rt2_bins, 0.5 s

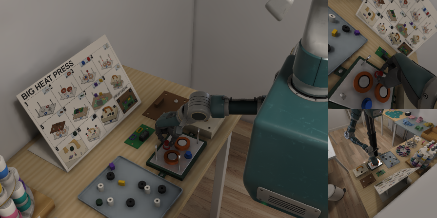R 462 -286 44, 1 0 -100, 100 -4 1, 5, tips 15 33 124, 16 60 125, 7 45 63, -10 43 56, -22 42 51. Base. Camera 27 541 1024, 35 -66 -66, -88 -47 -1

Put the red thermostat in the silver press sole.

0 128 127 124 128 128 128 255 129 129 128 128 128 128 128 128 128 128 128 128 128 128 128 128 128 128
